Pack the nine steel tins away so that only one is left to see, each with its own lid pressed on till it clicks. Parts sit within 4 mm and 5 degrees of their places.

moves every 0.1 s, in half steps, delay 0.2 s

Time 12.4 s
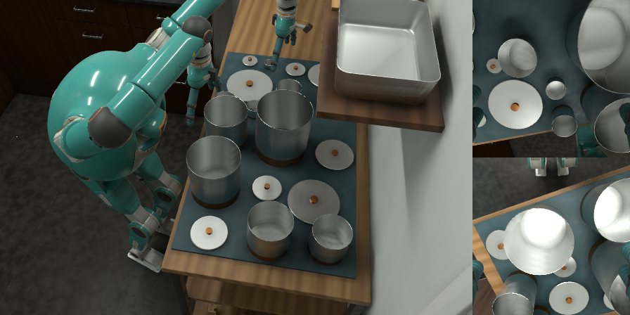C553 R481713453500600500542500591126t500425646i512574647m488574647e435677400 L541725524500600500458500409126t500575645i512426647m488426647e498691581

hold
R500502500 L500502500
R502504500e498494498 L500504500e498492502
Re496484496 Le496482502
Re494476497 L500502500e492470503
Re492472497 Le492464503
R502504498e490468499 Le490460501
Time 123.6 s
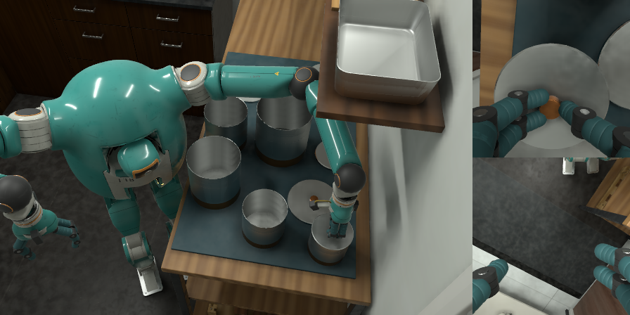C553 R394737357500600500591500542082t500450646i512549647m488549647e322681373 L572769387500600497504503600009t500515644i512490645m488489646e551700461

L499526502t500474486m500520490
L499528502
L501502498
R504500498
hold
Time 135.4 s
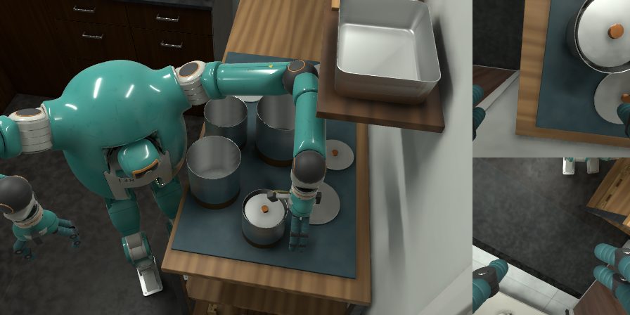C553 R394737357500600500591500542082t500450646i512549647m488549647e322682373 L542742377500600500508500600126t500573645i512428646m488428646e546689453

hold
L501500498
hold
hold
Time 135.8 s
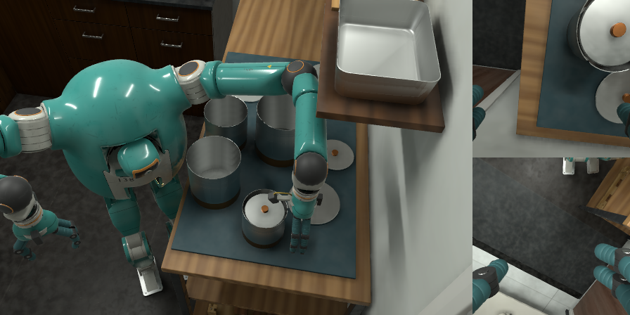C553 R394737357500600500591500542082t500450646i512549647m488549647e322681373 L543742377500600500508500600126t500573645i512428646m488428646e545688452

B499500501
B493501507
B482504517
B468506530
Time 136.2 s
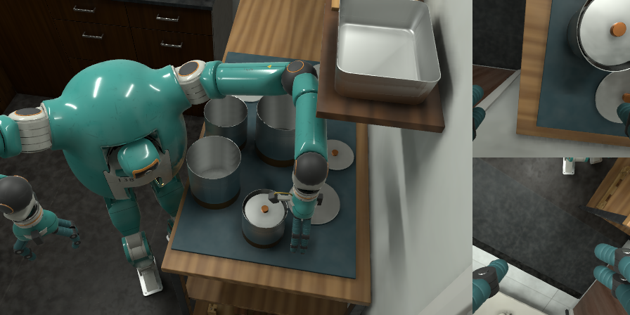C553 R395737357500600500591500542082t500450646i512549647m488549647e322681373 L543742378500600500508500600126t500573645i512428646m488428646e545688454

B456508541
B447509550
B441509556
B438509559
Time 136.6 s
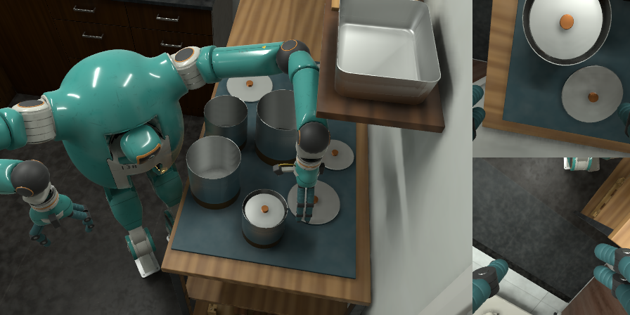C553 R401737369500600500586500550082t500450646i512549647m488549647e327681378 L547742404500600500498500600126t500573645i512428646m488428646e542688474

B438509558
B440509556
B447509550
B457507542
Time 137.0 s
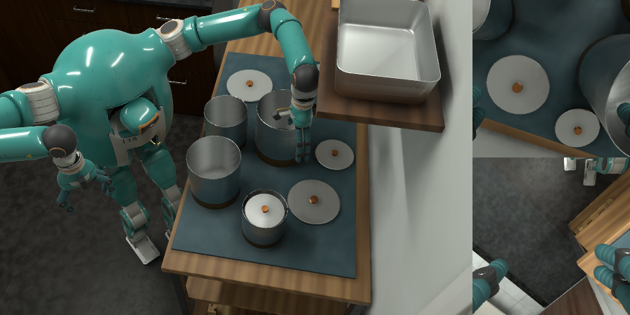C553 R409737394500600500576500565082t500450646i512549647m488549647e335681389 L547742453500600500481500598126t500573645i512428646m488428646e530688521

B468505530
B481503518
hold
hold
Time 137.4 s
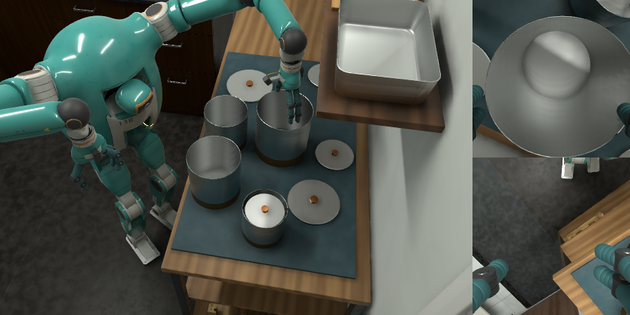C553 R412737411500600500568500573082t500450646i512549647m488549647e339681399 L542742486500600499470501595126t500573645i512428646m488428646e515688556

hold
hold
hold
hold
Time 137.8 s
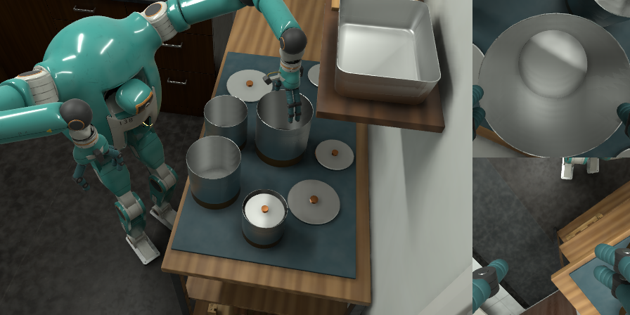C553 R413737410500600500568500573082t500450646i512549647m488549647e339681398 L542742485500600500470500595126t500573645i512428646m488428646e515688556

hold
hold
hold
hold
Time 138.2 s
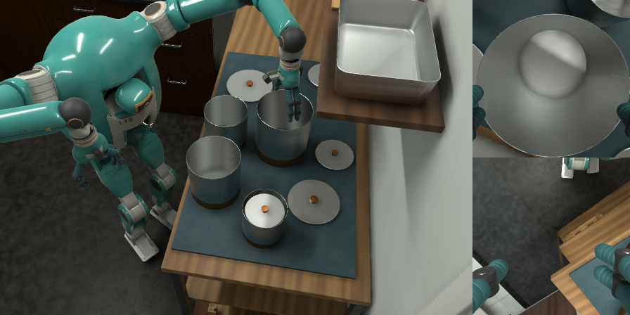C553 R412737410500600500568500573082t500450646i512549647m488549647e339681398 L542742486500600500470500595126t500573645i512428646m488428646e515688556

L501516502
L504536502
L505558504
L504566502
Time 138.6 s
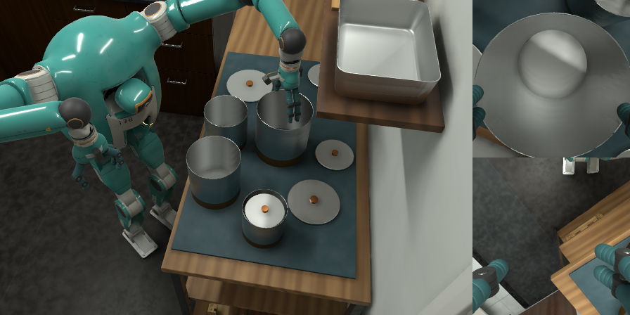C553 R412737411500600500568500573082t500450646i512549647m488549647e339681398 L542744486500600500470500595126t500573645i512428646m488428646e515689556

L501556502
L500538500
L499520498
hold
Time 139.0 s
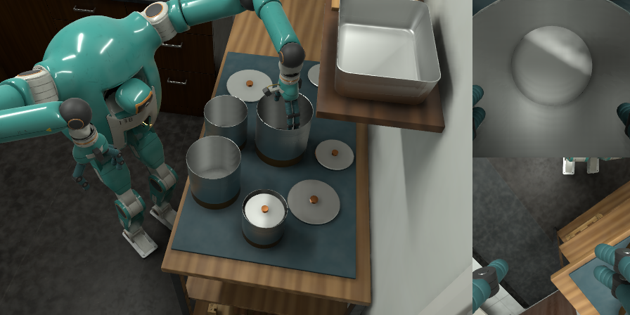C553 R412737411500600500568500573082t500450646i512549647m488549647e339681398 L543756486500600500469500595126t500573645i512428646m488428646e517694557

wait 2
Lt500508497i500492497m500493497
Lt500516492i500484492m500484492
Li500485492m500485492
L500502500t500510494i500488493m500489493
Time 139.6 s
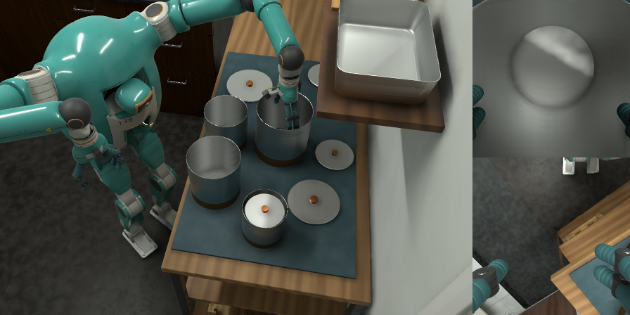C553 R412737411500600500568500573082t500450646i512549647m488549647e339681398 L543758486500600500469500595126t500574645i512427646m488427646e517695557

Lt500511494i500488493m500488493
Lt500512493i500486492m500487492
Lt500514491i500484490m500485490
Lt500516490i500482490m500483490
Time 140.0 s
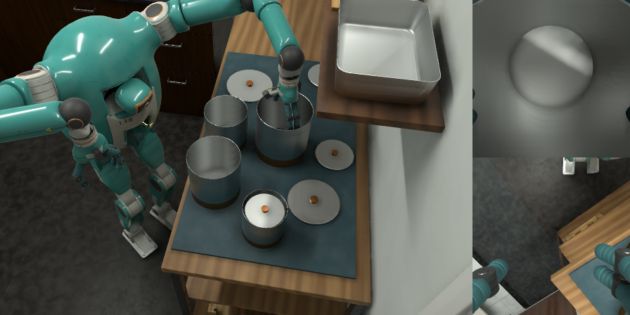C553 R412737411500600500568500573082t500450646i512549647m488549647e339681398 L543758486500600500469499595126t500580642i512422643m488421643e517695557

Lt500517489i500481489m500481489
Lt500519488i500479487m500480488
Li500478486m500479487
Li500477485m500477486
Li500475484m500476485
Lt500520487i500474482m500474483
L501500497i500472481m500473482
Lt500521487i500471480m500472481
Li500470479m500471480
Li500469477m500470478
Lt500522486i500468476m500469477
Li500467474m500468476
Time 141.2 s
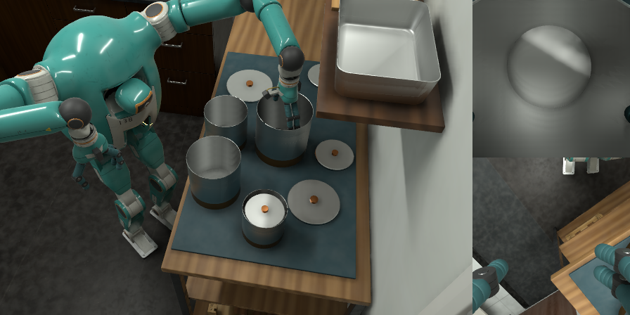C553 R412737411500600500568500573082t500450646i512549647m488549647e339681398 L543758487499600502469498595126t500578642i512419642m488419641e517695556

Lt500524485i500467471m500468475
Li500466469m500467472
Lt500526484i500467469m500464467
Lt500527483i500469470m500464465
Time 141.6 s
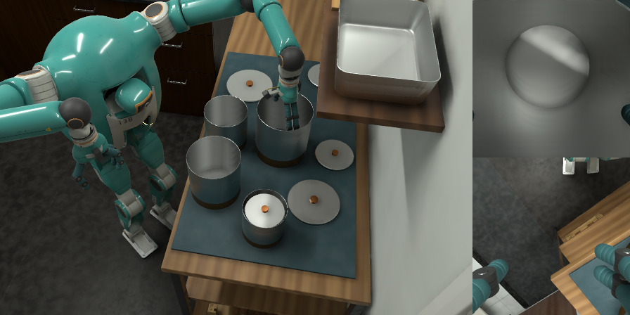C553 R412737411500600500568500573082t500450646i512549647m488549647e339681398 L543758487499600502469498595126t500576643i512418644m488418644e517695556

Lt500527482i500471472m500466468
Lt500528482i500473474m500469470
Lt500529481i500476475m500470471
Lt500530480i500478477m500471472
Li500481479m500472473
Lt500530479i500484480m500474474
Lt500531479i500485481m500477476
Lt500531479i500485482m500479478
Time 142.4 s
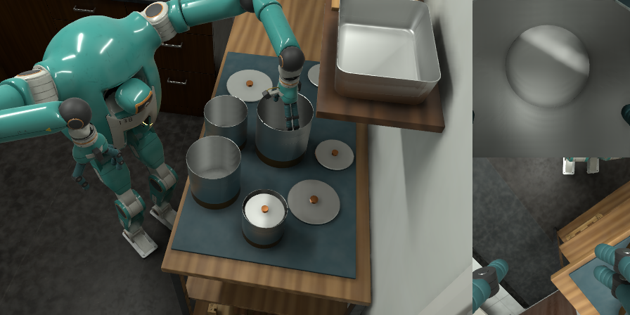C553 R412737411500600500568500573082t500450646i512549647m488549647e339681398 L543758486500600502470498595126t500576643i512419645m488419644e517694556

Lt500530478i500481478m500478477
Li500479482m500478477
Li500477484m500478478
Lt500529479i500474483m500477477
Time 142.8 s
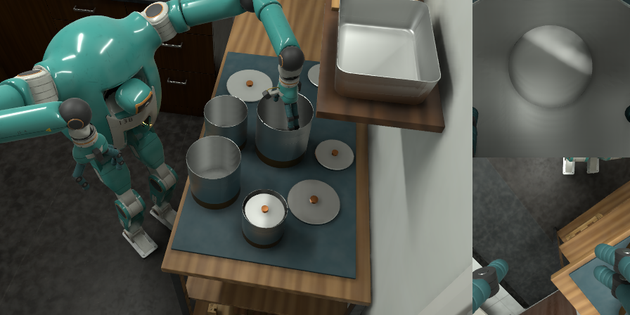C553 R412737410500600500568500573082t500450646i512549647m488549647e339681398 L543758486500600500470500595126t500579641i512422638m488422646e517695557

Li500473483m500477477
Li500472483m500477477
Li500471482m500477477
Lt500530478i500470481m500478477
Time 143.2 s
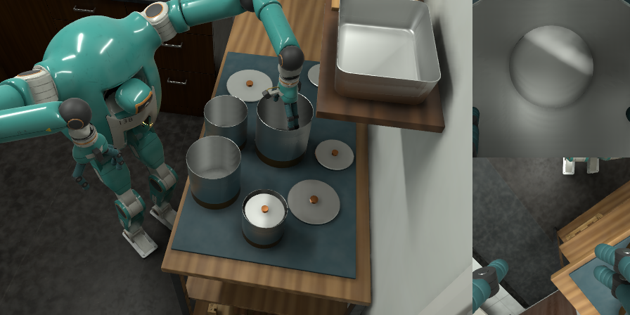C553 R412737411500600500568500573082t500450646i512549647m488549647e339681398 L543758486500600500470500595126t500579641i512421638m488421646e517695557

Li500469481m500478478
Li500468480m500478477
Lm500478477
Lt500531477i500466475m500478477
Li500465471m500478478
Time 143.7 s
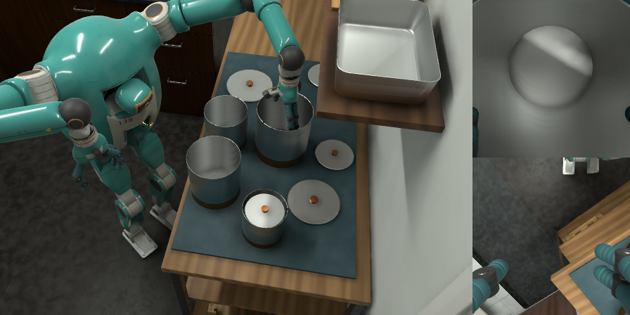C553 R412737411500600500568500573082t500450646i512549647m488549647e339681398 L543758486499600500469500595126t500578641i512420643m488421646e517695557

Li500464468m500478477
Lt500532476i500463466m500478477
Li500465468m500478478
Li500467470m500478478
Lt500533475i500469471m500478477
Li500471473m500478478
L501504502i500473474m500478477
Lt500534474i500476476m500478477
L501506502i500478478m500478477
Li500482480m500478478
Lt500534473i500479476m500477477
